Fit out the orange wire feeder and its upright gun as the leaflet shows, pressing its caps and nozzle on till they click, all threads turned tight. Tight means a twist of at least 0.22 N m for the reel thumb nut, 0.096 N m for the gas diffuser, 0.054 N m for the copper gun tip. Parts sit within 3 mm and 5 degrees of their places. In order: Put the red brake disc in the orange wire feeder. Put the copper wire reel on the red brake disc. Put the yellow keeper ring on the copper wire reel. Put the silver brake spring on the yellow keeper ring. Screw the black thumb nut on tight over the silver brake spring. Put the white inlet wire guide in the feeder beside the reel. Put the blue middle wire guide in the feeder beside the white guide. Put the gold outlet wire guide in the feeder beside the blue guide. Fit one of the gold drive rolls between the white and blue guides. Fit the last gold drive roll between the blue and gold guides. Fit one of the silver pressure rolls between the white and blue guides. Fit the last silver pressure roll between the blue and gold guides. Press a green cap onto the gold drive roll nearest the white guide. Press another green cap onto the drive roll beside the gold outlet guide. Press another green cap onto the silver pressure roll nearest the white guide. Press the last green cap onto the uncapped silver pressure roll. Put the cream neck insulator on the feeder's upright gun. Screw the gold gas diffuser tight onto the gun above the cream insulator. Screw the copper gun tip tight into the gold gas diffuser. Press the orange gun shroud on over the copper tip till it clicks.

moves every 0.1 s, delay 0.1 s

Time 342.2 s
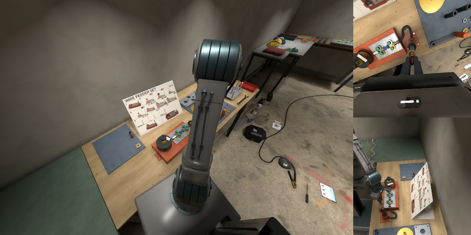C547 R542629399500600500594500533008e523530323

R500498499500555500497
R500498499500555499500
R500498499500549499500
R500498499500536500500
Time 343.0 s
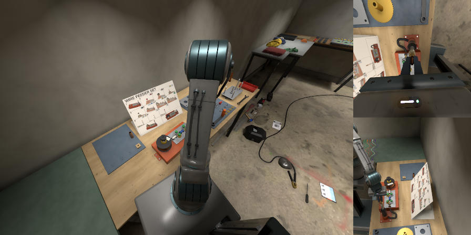C547 R542629399500600499571500430008e519530324

R500498500500518499500
R500498500500518499500
R500498500501519500500
R500498500501519500500
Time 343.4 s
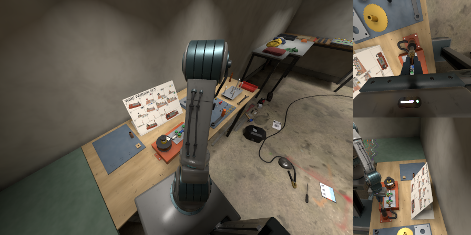C547 R542629399500600499551500414008e518530324

R500498500500519500500
R500498500500519500500
R499498500500519499497
R499498500500519499500
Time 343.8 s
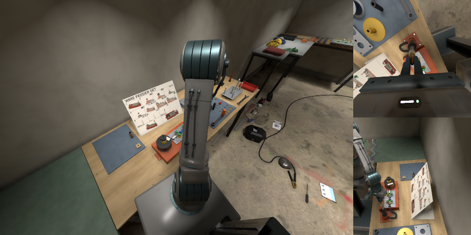C547 R542629399500600500526500403008e516531325

R500498500500519500500
R500498500500519500500
R500498500500519500500
R499498500500519500497
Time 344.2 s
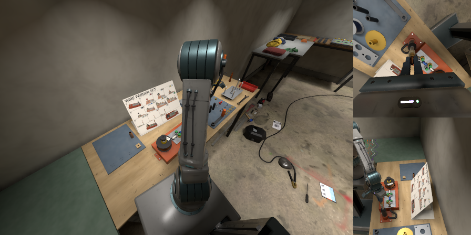C547 R542629399500600500499500400008e515531325

R499498500500517500500
R500500500500495500500
R500500500500489500500
hold
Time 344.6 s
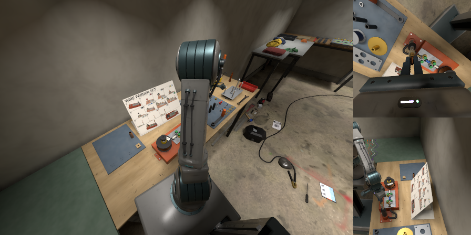C547 R542629399500600500492500400008e514531326

hold
hold
R500500500500503500497
R500500500500507500497
R500500500500510500500
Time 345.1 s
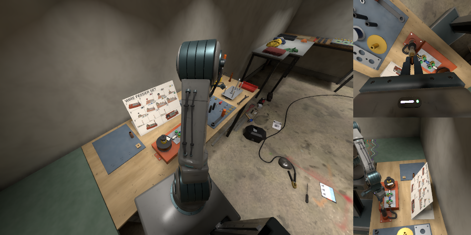C547 R542629399500600500491500400008e514531326

R500500500500511500500
R500500500500510500500
R500500500500509500500
R500500500500506500500
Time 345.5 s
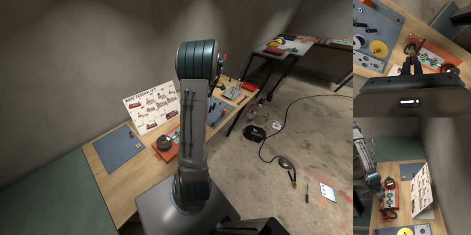C547 R542629399500600500477500403008e513531326

hold
R500500500500501500497
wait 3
R500500500500500500497
hold
hold
R500500500500503500500
R500500500500505500500
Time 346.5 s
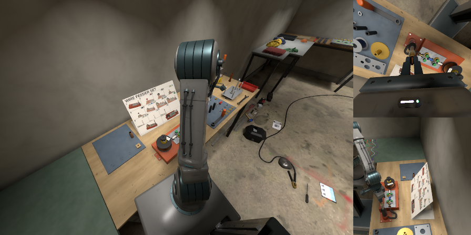C547 R542629399500600500473500404008e513531326

R500500500500506500500
R500500500500506500497
R500500500500507500497
R500500500500506500500
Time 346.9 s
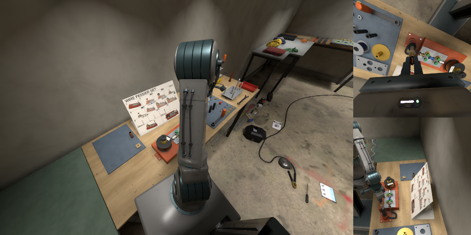C547 R542629399500600500467500406008e513531326

R500500500500504500500
hold
hold
R500500500500502500500
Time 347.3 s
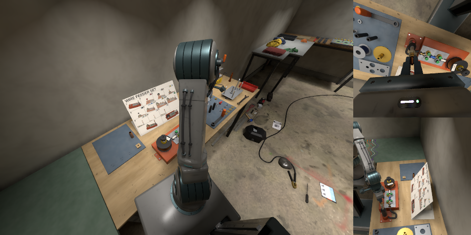C547 R542629399500600500461500408008e512531326

R500500500500505500500
R500500500500506500500
R500500500500506500500
R500500500500506500500
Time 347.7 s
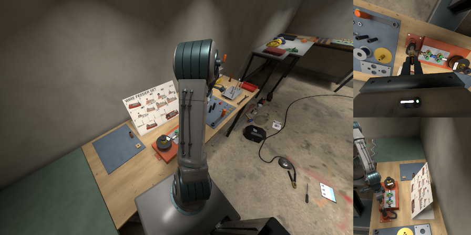C547 R542629399500600500457500410008e512531326

R500500500500506500500
R500500500500504500500
hold
hold
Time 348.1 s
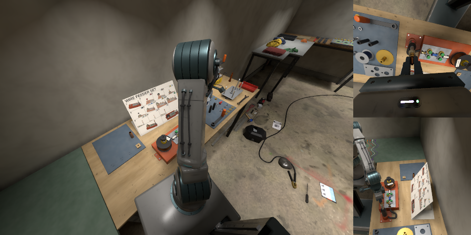C547 R542629399500600500450500413008e512531326

R500499500500506500500
R500498500500512500500
R500498500500517500500
R500498500500517500500
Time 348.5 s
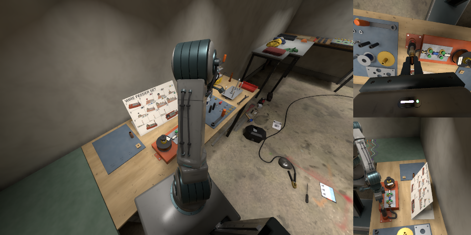C547 R542629399500600500443500418008e511531326

R500498500500514500500
R500498500500510500500
R500500500500500500500
hold
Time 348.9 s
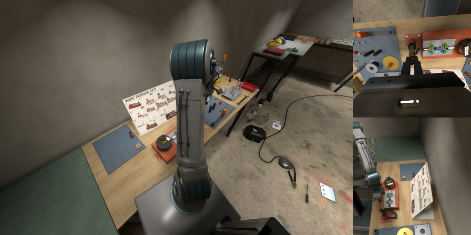C547 R542629399500600500429500430008e510532327

hold
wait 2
R500500500500500500500
R500500500500504500500
R500500500500507500500
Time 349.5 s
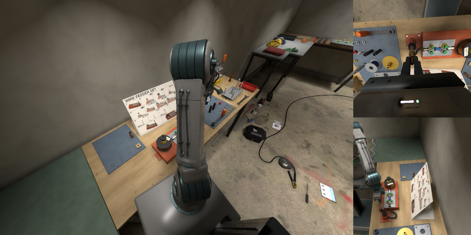C547 R542629399500600500430500428008e510532327

R500500500500510500500
R500500500500510500500
R500500499500511500500
R500500499500510500500
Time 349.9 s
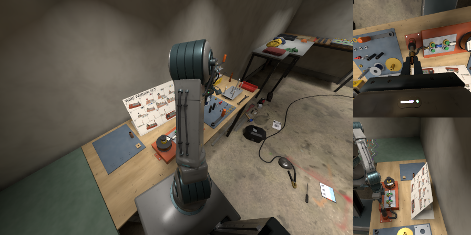C547 R542629399500600500422500438008e509532327

hold
hold
hold
R500500500500503500500
R500500500500505500500
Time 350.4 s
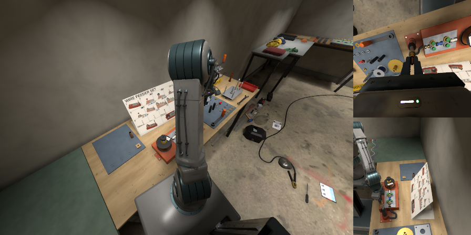C547 R542629399500600500417500444008e509532327

R500500500500506500500
R500500500500506500500
R500500500500506500500
R500500500500506500500
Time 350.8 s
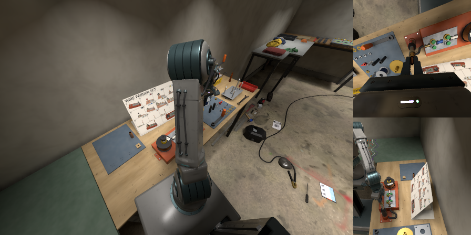C547 R542629399500600500414500450008e508532327

hold
R500500500500502500500
hold
hold
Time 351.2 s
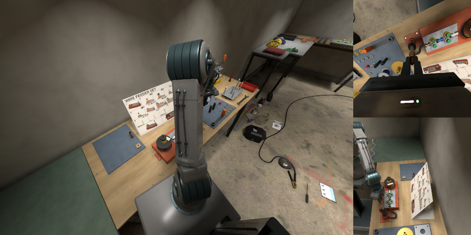C547 R542629399500600500411500455008e508532327

R500500500500502500500
R500500500500504500500
R500500500500506500500
R500500500500506500500
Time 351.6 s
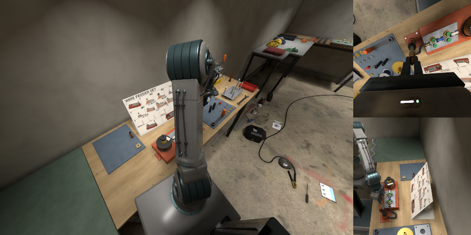C547 R542629399500600500410500457008e508532327

R500500500500506500500
R500500500500506500500
hold
hold
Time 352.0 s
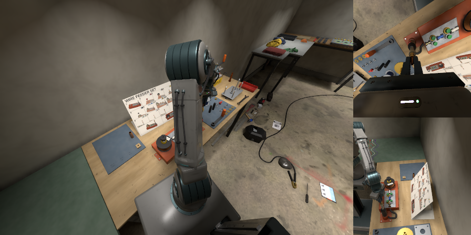C547 R542629399500600500406500465008e507532328

hold
R500500500500503500500
R500500500500505500500
R500500500500506500500
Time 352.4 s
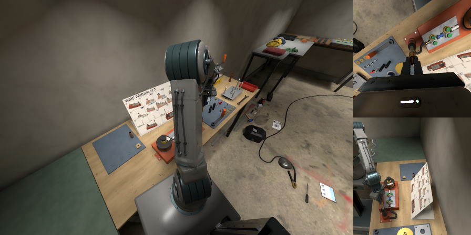C547 R542629399500600500405500468008e507532328

R500500500500506500500
R500500500500506500500
R500500500500506500500
hold
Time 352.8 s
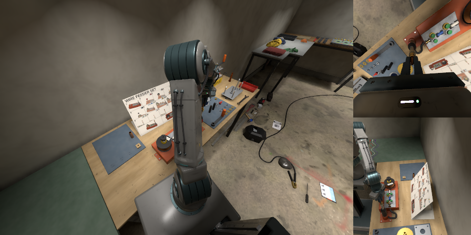C547 R542629399500600500403500476008e507533328

R500500500500502500500
hold
hold
R500500500500500500510
hold
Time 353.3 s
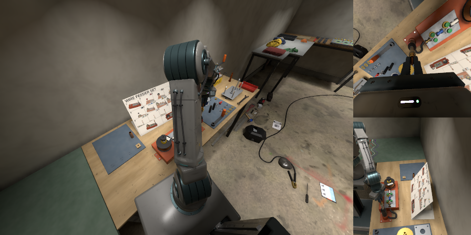C547 R542629399500600500402500478008e506533328

hold
hold
R500496500
R500489500
R494482500500499500500
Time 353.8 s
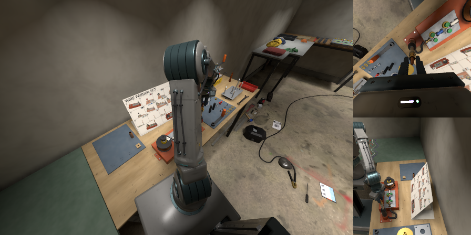C547 R542629399500600500402500478018e506533328

R484478500500496500500
R469482500500491500500
R451492501500485500500
R444503501500481500500
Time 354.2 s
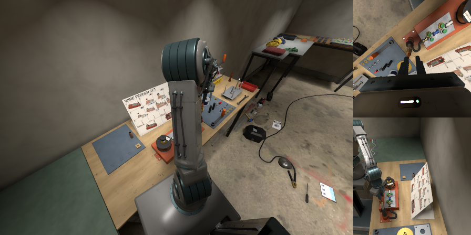C547 R536622399500600500404500473018e504530323

R446510502499479500500
R451512502499479500500
R452513501500479500500
R454514500500479500505
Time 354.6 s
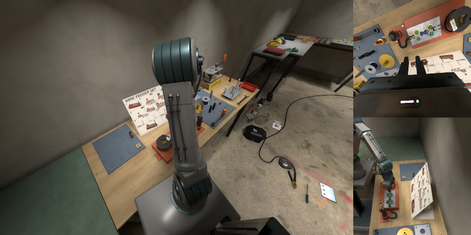C547 R515624399500600500415500447018e500530320

R456514499500479501500
R457513499500479501503
R458513498500480501500
R459513497500480500503
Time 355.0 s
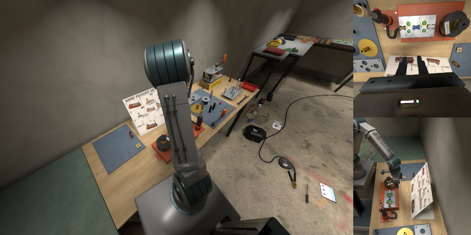C547 R497630399500600500434500425026e495531321

R460513496500479500500
R460512495500479500503
R460512494500479500500
R460513493500479500503
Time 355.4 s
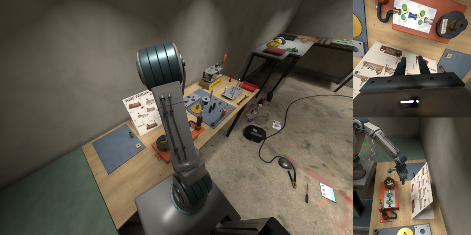C547 R480635397500600500458500409032e491532322

R460513492500479501500
R461513491500480501500
R461513490500480500500
R460513488500479500500
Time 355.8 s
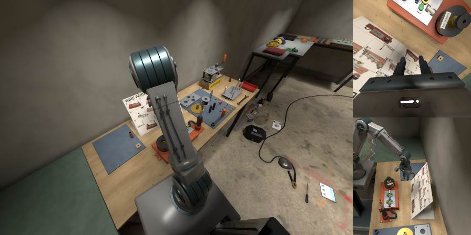C547 R464640394500600500486500401035e485534323

R460513488500479500500
R460513487500479501500
R459514486500480501500
R457515484500480500500
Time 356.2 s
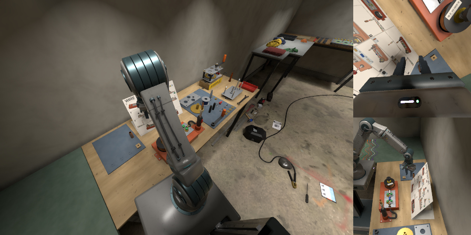C547 R448646389500600500516500401035e479537323

R457517483500479500500e484510504
R455519483500479500500e483513506
R455523484500479501500e480516506
R459525485500482500500e477518506
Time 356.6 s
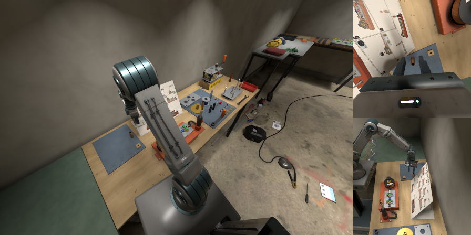C547 R431652382500600500543500410035e473541325

R466526487500485500500
R478522491500490500500
R488519495500495501500
R494513498
